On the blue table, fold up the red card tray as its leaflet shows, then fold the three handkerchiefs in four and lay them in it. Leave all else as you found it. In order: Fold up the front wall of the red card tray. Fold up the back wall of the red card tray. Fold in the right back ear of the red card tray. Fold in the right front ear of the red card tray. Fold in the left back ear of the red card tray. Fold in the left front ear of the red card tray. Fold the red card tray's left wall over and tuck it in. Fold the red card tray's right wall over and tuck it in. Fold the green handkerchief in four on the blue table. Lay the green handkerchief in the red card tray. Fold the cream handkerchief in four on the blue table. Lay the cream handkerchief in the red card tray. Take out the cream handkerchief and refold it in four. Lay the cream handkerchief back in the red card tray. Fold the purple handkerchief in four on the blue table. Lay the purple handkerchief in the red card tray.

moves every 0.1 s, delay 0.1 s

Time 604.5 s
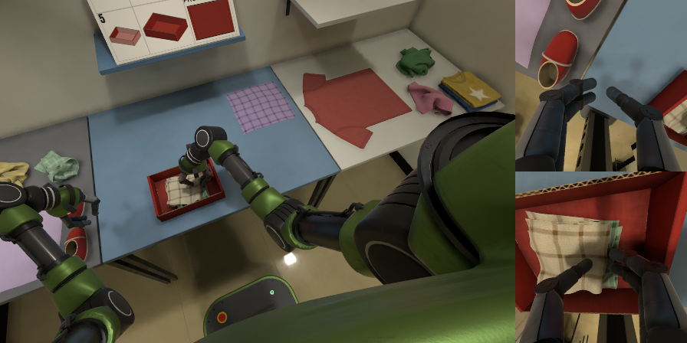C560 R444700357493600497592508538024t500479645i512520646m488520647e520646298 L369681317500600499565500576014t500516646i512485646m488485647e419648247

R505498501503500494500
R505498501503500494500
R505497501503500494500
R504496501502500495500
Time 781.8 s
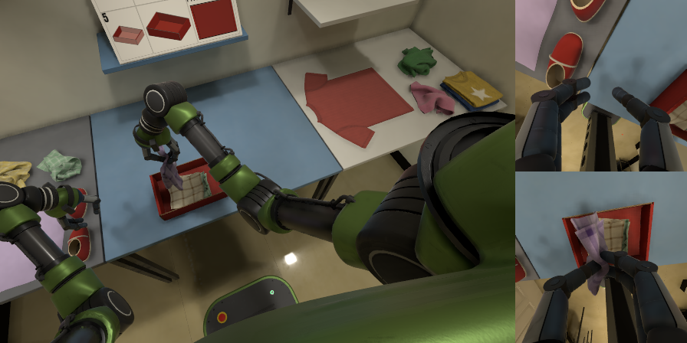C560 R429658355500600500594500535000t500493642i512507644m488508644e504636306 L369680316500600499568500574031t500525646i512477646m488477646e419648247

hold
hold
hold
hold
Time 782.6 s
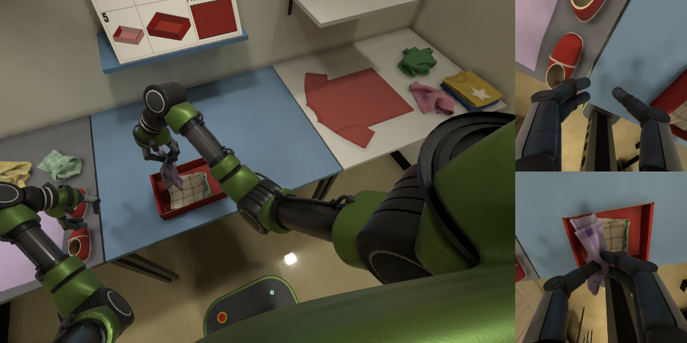C560 R429658354500600500594500535000t500493642i512507644m488508644e504636306 L369680316500600499568500574031t500525646i512477646m488477646e419648247

R487499491500499500500
R483499489
R480499488500499500500
R478500487500499501500
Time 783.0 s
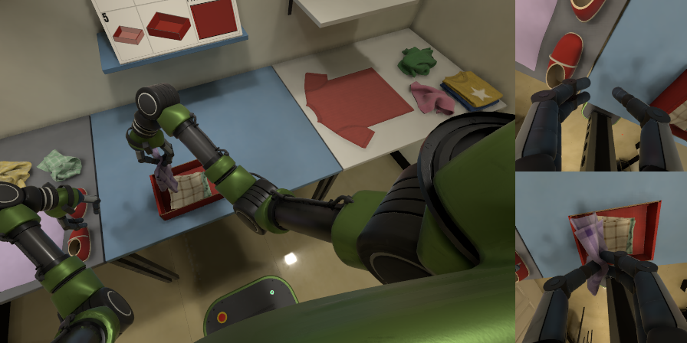C560 R425658352500600500594500535000t500493642i512507644m488508644e502635305 L369680316500600499568500574031t500525646i512477646m488477646e419648247

R478500486500498501500
R478499486
R478499486
R479499487500499500500
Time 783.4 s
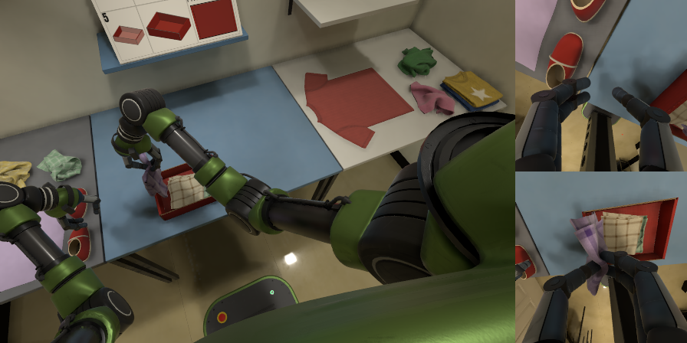C560 R416658347500600500593500537000t500493642i512507644m488508644e496632304 L369680316500600499568500574031t500525646i512477646m488477646e419648247

R478500487
R479501487500499500500
R479503486
R480505487500499501500
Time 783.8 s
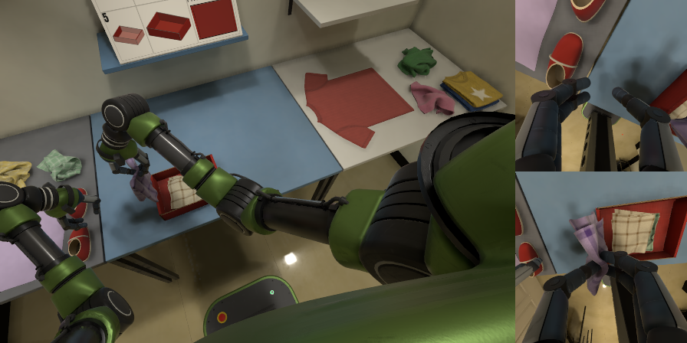C560 R408659342500600500592500538000t500493642i512507644m488508644e492629303 L369680316500600499568500574031t500525646i512477646m488477646e419648247

R483509488
R488513492
R494516494
R502518498
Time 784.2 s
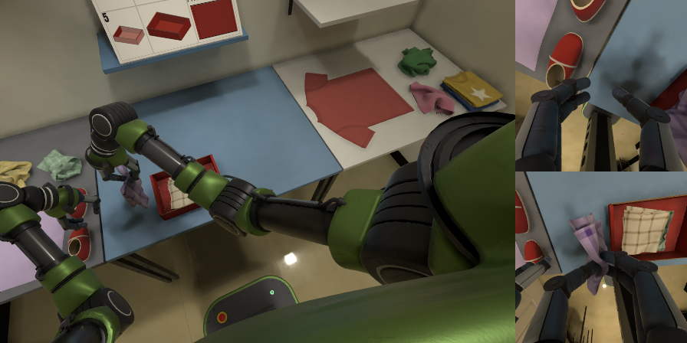C560 R401662339500600500592500539000t500493642i512507644m488508644e490628302 L370680316500600499568500574031t500525646i512477646m488477646e419648247

R509518502500500501500
R516516505499500502500
R521513507499500503500
R523510508499500503500
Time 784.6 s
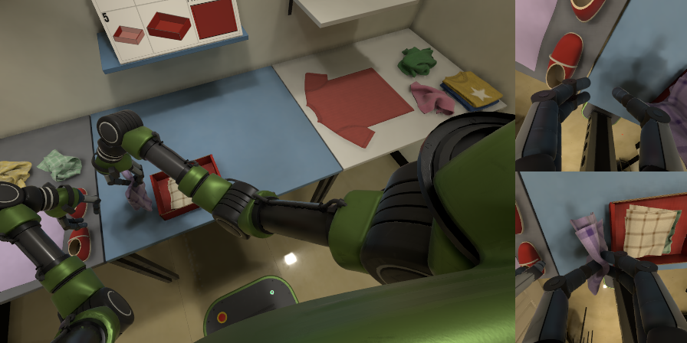C560 R404669340499600499592501539000t500493642i512507644m488508644e494631301 L370680316500600499568500574031t500525646i512477646m488477646e419648247

R525509510499500503500
R524508509499500503500
R524509509499500503500
R524510509498500503500
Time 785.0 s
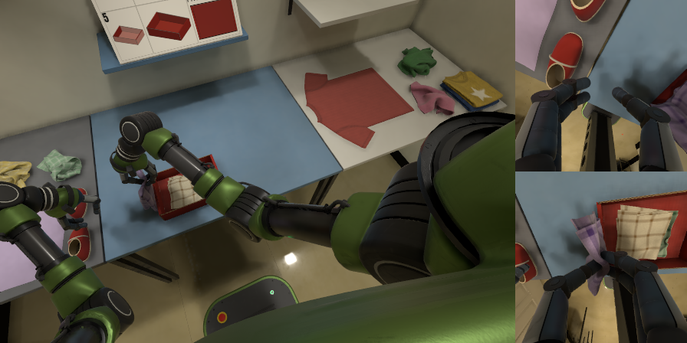C560 R412672343495600498592505539000t500493642i512507644m488508644e501636301 L369680316500600499568500574031t500525646i512477646m488477646e419648247

R524511509498500504500
R523513508498500505500
R522514508498500505500
R520514507498500505500
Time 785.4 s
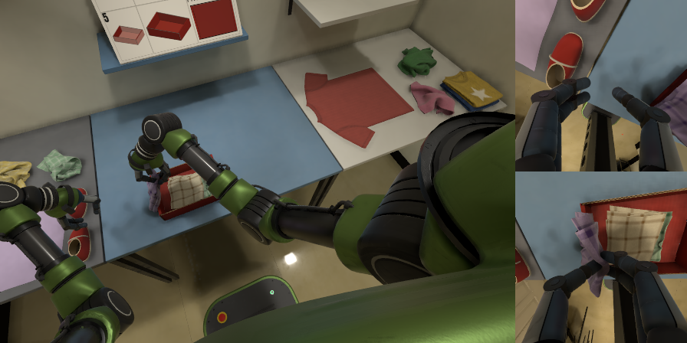C560 R419676346491599496592510538000t500493642i512507644m488508644e506639301 L369680316500600499568500574031t500525646i512477646m488477646e419648247

R518512506498500504500
R514509505498500504500
R510507503
hold
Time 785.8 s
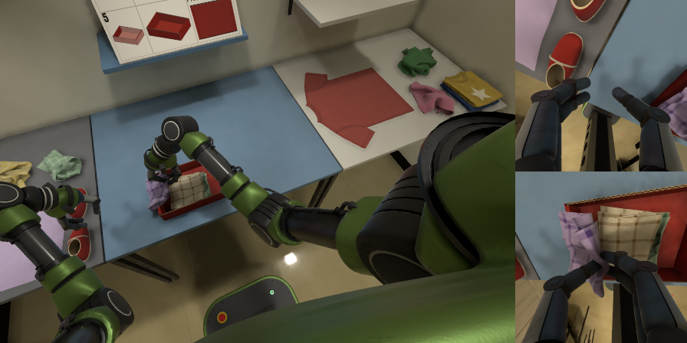C560 R425680348485599494591516538000t500493642i512507644m488508644e511642300 L369680316500600499568500574031t500525646i512477646m488477646e419648247

R504501500
hold
hold
hold
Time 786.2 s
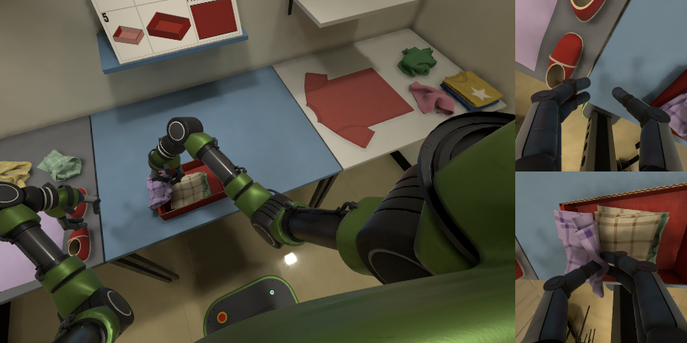C560 R426681349484599493591517538000t500493642i512507644m488508644e513643300 L369680316500600499568500574031t500525646i512477646m488477646e419648247

hold
R502500500500500501500
R504502501
R507504502500500502500
R510506502499500502500
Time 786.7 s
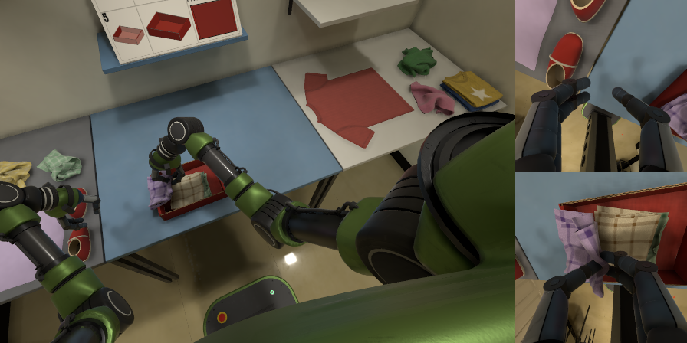C560 R426682349484598493591518538000t500493642i512507644m488508644e513643300 L369680316500600499568500574031t500525646i512477646m488477646e419648247

R512508503499500503500
R513509504499500503500
R514510504499500503500
R514511504499500503500
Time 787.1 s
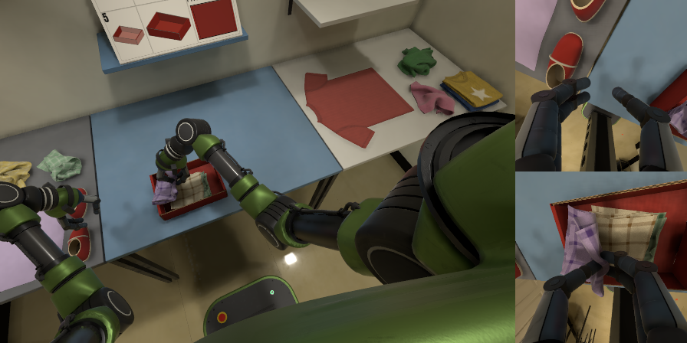C560 R430685350480598492590521538000t500493642i512507644m488508644e517645299 L369680316500600499568500574031t500525646i512477646m488477646e419648247

R514511504499500503500
R513511504499500502500
R513512503
R513512503499500501500
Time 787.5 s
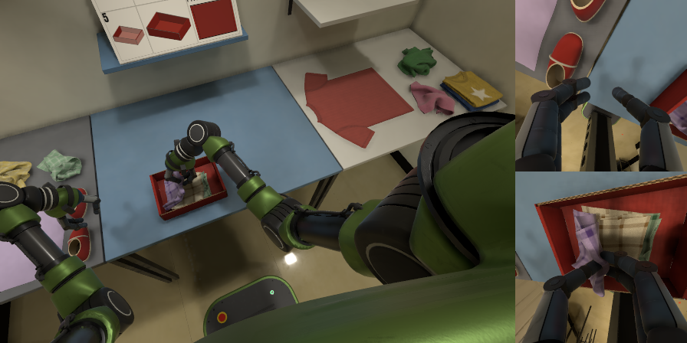C560 R434689352478597491589524538000t500493642i512507644m488508644e520646298 L369680316500600499568500574031t500525646i512477646m488477646e419648247

R512513503
R512512504500500501500
R512512504
R513511504500500501500
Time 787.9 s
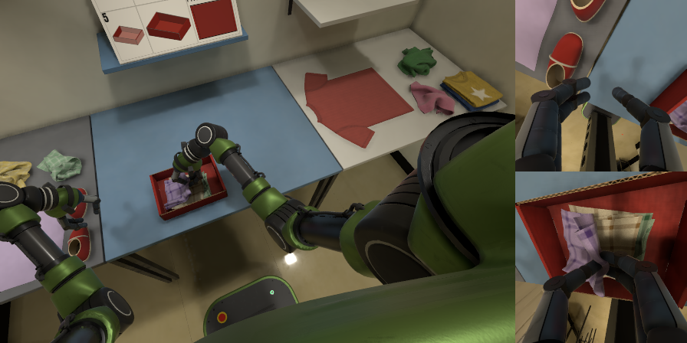C560 R438694353477597490589525537000t500493642i512507644m488508644e522647298 L369680316500600499568500574031t500525646i512477646m488477646e419648247

R512510504
R511508504
R509506503
R507504502
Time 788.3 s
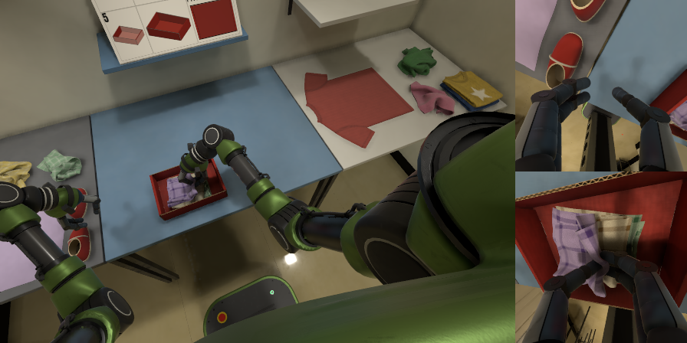C560 R442697355476597490589526537000t500493642i512507644m488508644e523647298 L369680316500600499568500574031t500525646i512477646m488477646e418648247

hold
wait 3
R501500499m500488495
R502500499t500507496i500496498m500494497
Rt500494502i500506502m500505501
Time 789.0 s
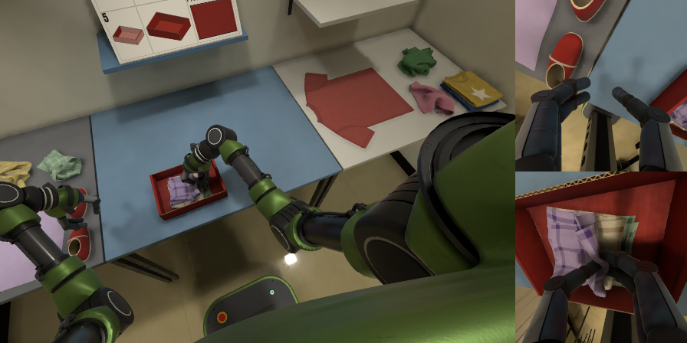C560 R443698355476597490589526537000t500493642i512507644m488508644e524647298 L369680316500600499568500574031t500525646i512477646m488477646e419648247

R502500500t500486503i500513503m500512502
R502500501501500499500t500484504i500514503m500513503
R503499501501500498500t500489502m500509501
R504498501502500496500t500496501i500504501
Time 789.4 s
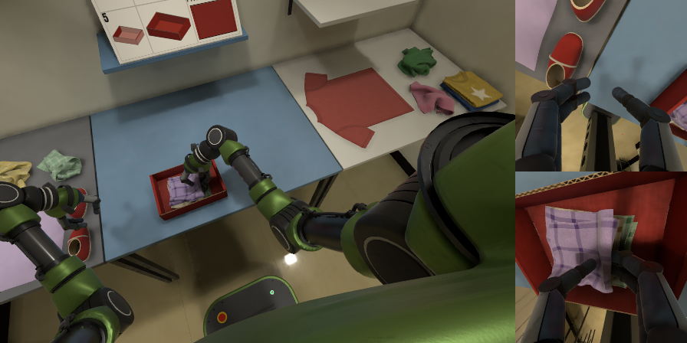C560 R444699355476597490589526537017t500482645i512516646m488517646e524647298 L369680316500600499568500574031t500525646i512477646m488477646e418648247

R505498501502500495500i500501500m500501500
R506497501503500493500
R507497502503500492500
R507497502504500492500
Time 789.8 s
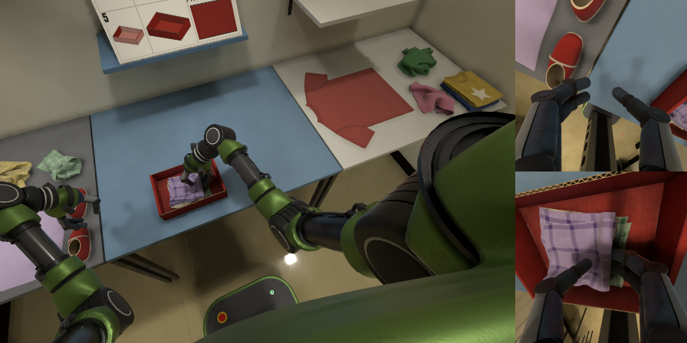C560 R445698356483598493591518538025t500478646i512520647m488521647e523647298 L369680316500600499568500574031t500525646i512477646m488477646e418648247

R507497503504500492500
R508497503504500491500
R507497503504500491500
R507498502503500492500
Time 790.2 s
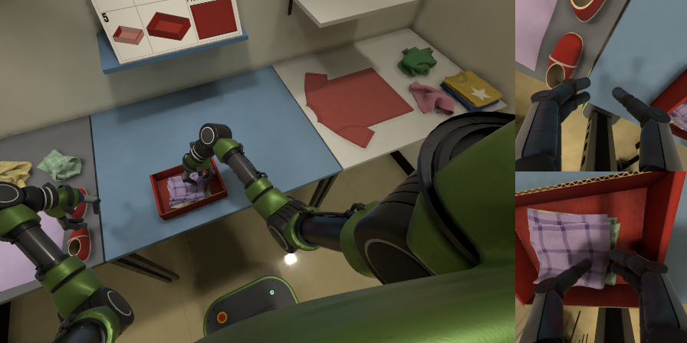C560 R448697357493600498592507539025t500478646i512520647m488521647e521646298 L369680316500600499568500574031t500525646i512477646m488477646e418648247

R506498501503500493500
R505498501502500495500
R504498501502500496500
hold
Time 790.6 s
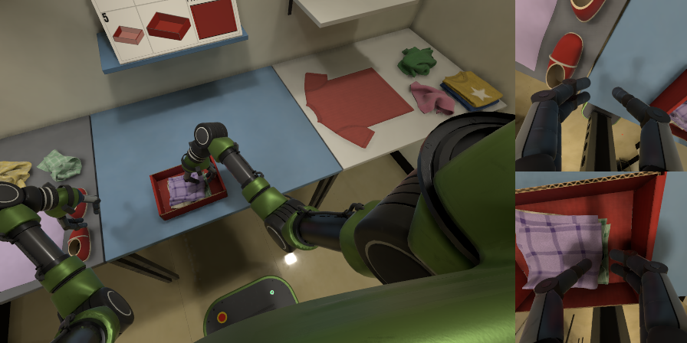C560 R450697358501600501592498539025t500478646i512520647m488521647e520646298 L369680316500600499568500574031t500525646i512477646m488477646e419648247

hold
hold
hold
R501496499
R501493499
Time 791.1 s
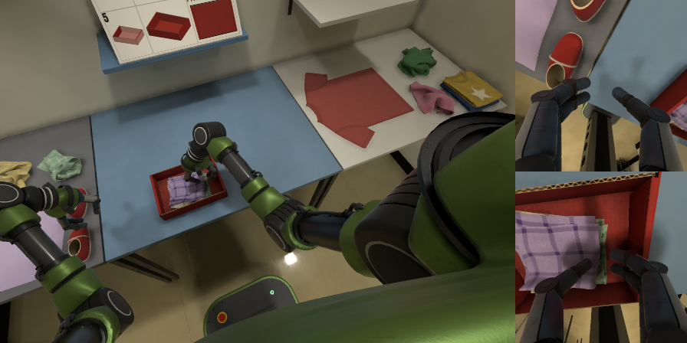C560 R450697358503600501592497539025t500478646i512520647m488521647e520646298 L369680316500600499568500574031t500525646i512477646m488477646e419648247

R501487499
R501482499
R501476499
R501473499
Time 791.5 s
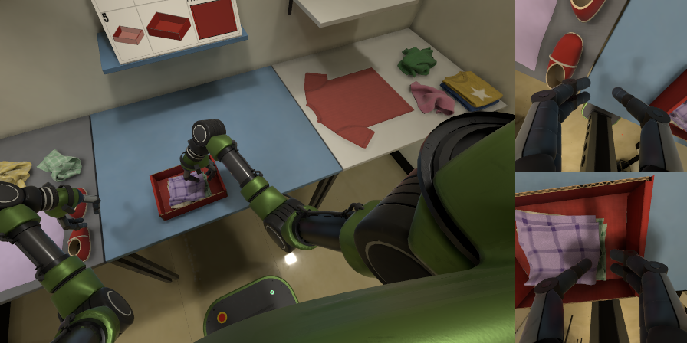C560 R450693358503600502592497539025t500478646i512520647m488521647e520646298 L369680316500600499568500574031t500525646i512477646m488477646e419648247

R504473499
R507473499499500501500
R511474499
R513474500499500502500
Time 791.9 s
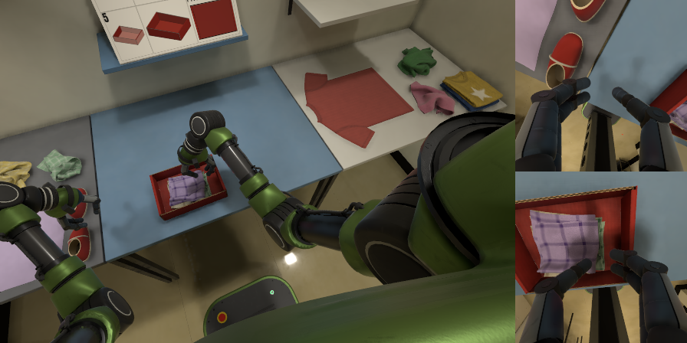C560 R451683358502600501592498539025t500478646i512520647m488521647e520646299 L369680316500600499568500574031t500525646i512477646m488477646e419648247

R514477499
R513479499499500501500
R510484499499500501500
R507488500
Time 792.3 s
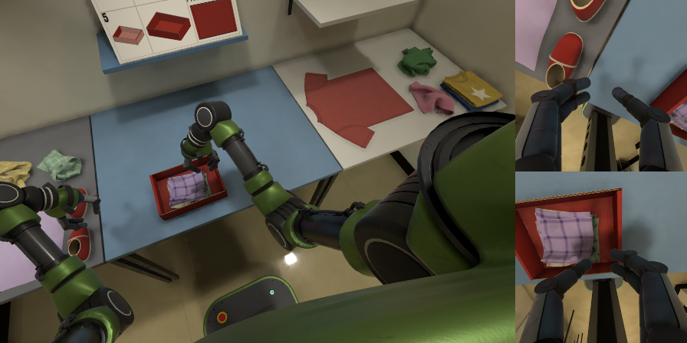C560 R455675358500600500592500539025t500478646i512520647m488521647e522646299 L369680316500600499568500574031t500525646i512477646m488477646e418648247

R504493499
R502496499
hold
hold
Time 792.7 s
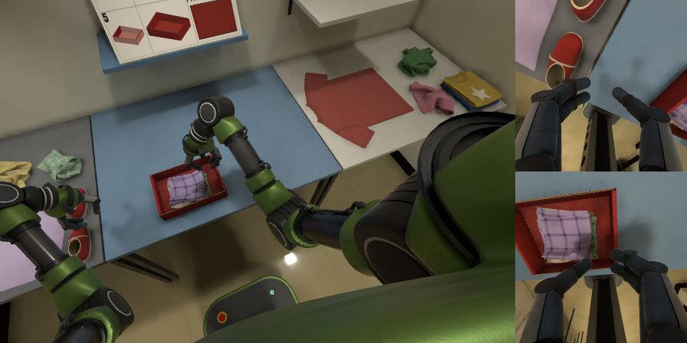C560 R457673358500600500592500539025t500478646i512520647m488521647e522646299 L369680316500600499568500574031t500525646i512477646m488477646e418648247

hold
R498501499
R494503497500501500500
R489505496501501499500
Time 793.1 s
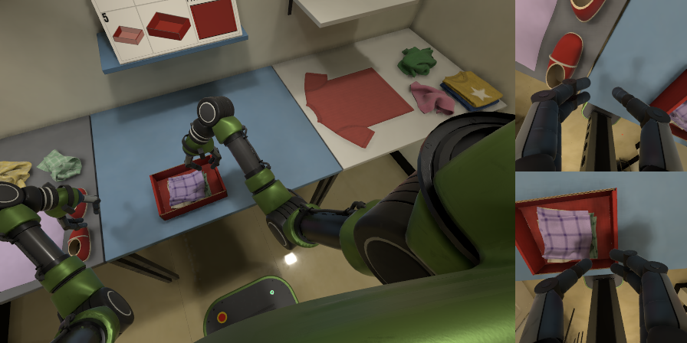C560 R456673358500600500592500539025t500478646i512520647m488521647e522646300 L369680316500600499568500574031t500525646i512477646m488477646e418648247

R485507494501502498500
R480510493501502498500
R476511491501502498500
R475512491501503498500
